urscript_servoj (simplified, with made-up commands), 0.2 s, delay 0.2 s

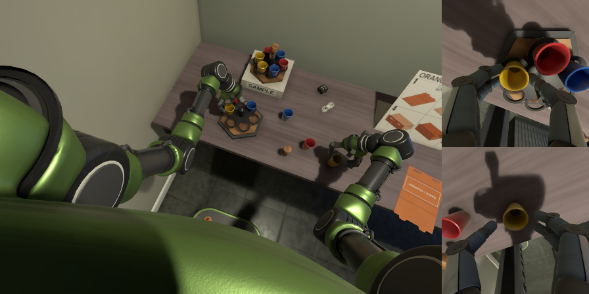R joints 23 14 82 39 -97 91, 541 -343 895, -1 -2 -100, -34 -94 3, 60, tips 0 -39 145, 12 38 147, -12 38 147. L joints 1 21 72 37 -79 110, 620 167 894, -2 1 -100, 39 -92 -2, 38, tips 0 27 146, 12 -27 147, -12 -28 147. Torso joints 735. Base. Camera 89 19 1717, 37 13 -92, 34 -94 0
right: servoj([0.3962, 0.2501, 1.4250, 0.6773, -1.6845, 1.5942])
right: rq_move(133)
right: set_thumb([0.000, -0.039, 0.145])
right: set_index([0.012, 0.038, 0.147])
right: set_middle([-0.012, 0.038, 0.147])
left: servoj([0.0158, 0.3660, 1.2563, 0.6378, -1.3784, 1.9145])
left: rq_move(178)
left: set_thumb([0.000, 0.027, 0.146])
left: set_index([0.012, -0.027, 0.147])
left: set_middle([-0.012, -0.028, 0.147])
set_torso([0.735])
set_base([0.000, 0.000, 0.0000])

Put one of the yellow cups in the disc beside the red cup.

right: servoj([0.3945, 0.2526, 1.3654, 0.6709, -1.6424, 1.5620])
right: rq_move(161)
right: set_thumb([0.000, -0.032, 0.145])
right: set_index([0.012, 0.031, 0.147])
right: set_middle([-0.012, 0.031, 0.147])
left: servoj([0.0161, 0.3632, 1.2982, 0.6306, -1.4065, 1.9445])
left: rq_move(154)
left: set_thumb([0.000, 0.035, 0.146])
left: set_index([0.012, -0.034, 0.147])
left: set_middle([-0.012, -0.035, 0.147])
set_base([0.000, 0.000, 0.0002])
